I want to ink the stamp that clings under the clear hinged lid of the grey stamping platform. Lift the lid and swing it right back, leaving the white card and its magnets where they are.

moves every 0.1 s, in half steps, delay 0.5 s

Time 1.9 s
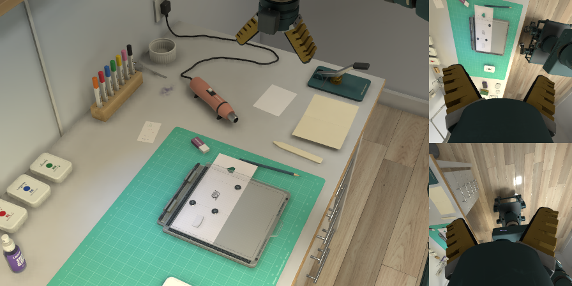C545 R705666508500600500589500455087e716622425 L532651459500600500589500455087e601606410

hold
L502516497500492500500
L509538492500482500500
L515568486500468500500
L522594481500454500500
L524612478500444500500
L524614478500444500500
L524616478500444500500
L523616479500444500500
L520614480500446500500
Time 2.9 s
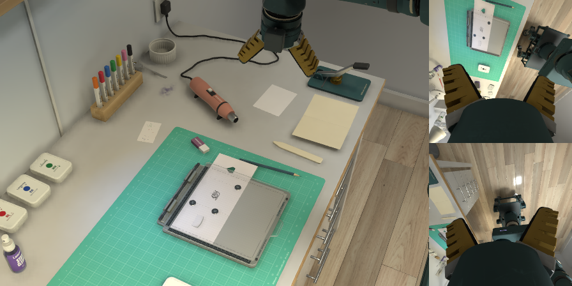C545 R705666508500600500589500455087e716622425 L535665456500600500597500476087e604605408

L520616480500444500500
L519616482500444500500
L519618482500444500500
L519618484500444500500
L518616483499444502500
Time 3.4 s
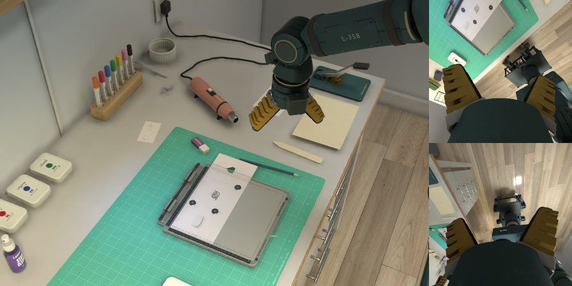C545 R705666508500600500589500455087e716622425 L541696450500600500596500528087e603605411

L515614486500446503500
L515618486502444501500
L512608487500456500500
L508588489500478500500
L508568493
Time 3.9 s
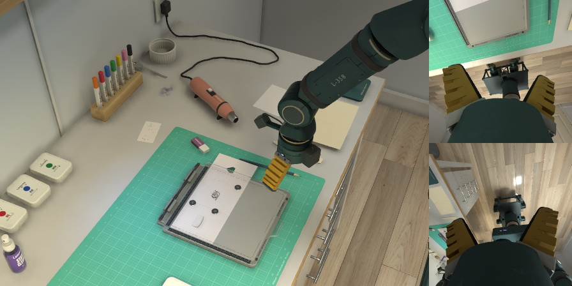C545 R705666508500600500589500455087e716622425 L547731445500600500566500576087e590610425

L506548495
L504528498
hold
hold
hold
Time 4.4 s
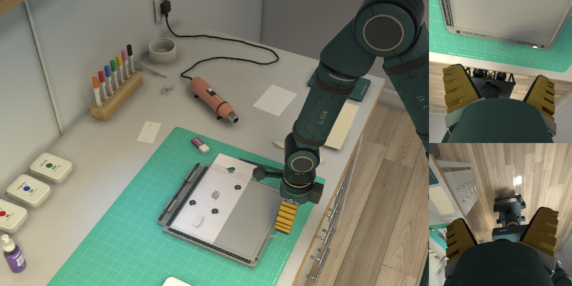C545 R705666508500600500589500455087e716622425 L550755443500600500544500590087e571623439

hold
hold
hold
L493518502500498500473
L488536506
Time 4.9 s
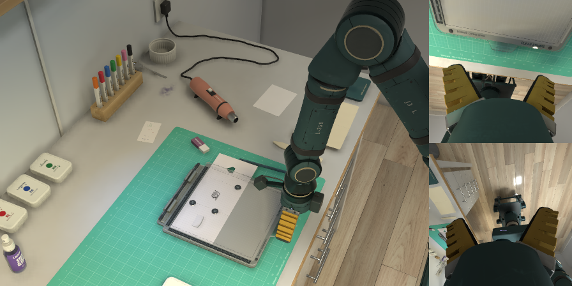C545 R705666508500600500589500455087e716622425 L550757442500600500544500590087e568626439

L485548506
L484550508499500502500
L486540505
L491530506
L492518504
L496512502
hold
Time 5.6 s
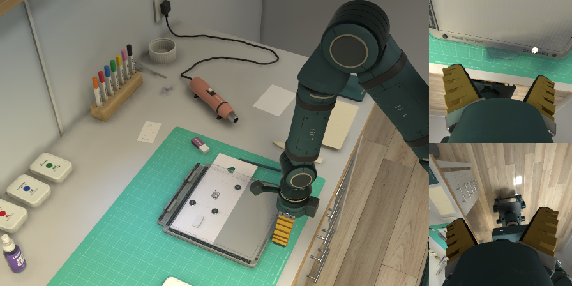C545 R705666508500600500589500455087e716622425 L547765443500600500543500590086e559634441

hold
L500500500500500500469
hold
hold
hold
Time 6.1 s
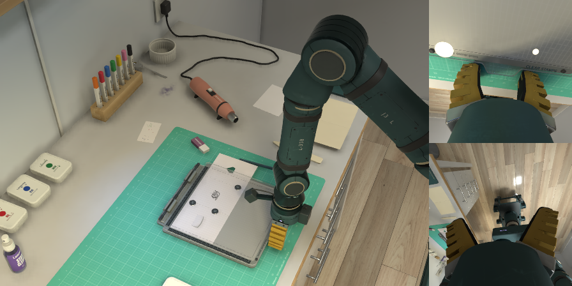C545 R705666508500600500589500455087e716622425 L545772445500600500543500590061e555639441

hold
hold
hold
hold
hold
hold
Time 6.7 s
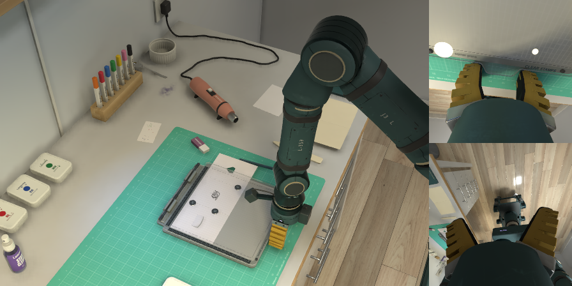C545 R705666508500600500589500455087e716622425 L546771445500600500543500590048e556638441

L498490499
L497472500
L496450502
L492434504
L487418508e565438486
L480406510502500501500e571434475
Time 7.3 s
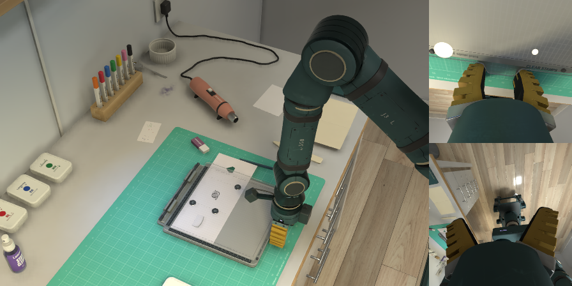C545 R705666508500600500589500455087e716622425 L546770445500600499543501590047e556638442

L472400514502500504500
L464404518502500504500
L457408521504500505500
L452414524504500508500
L445418527504500508500
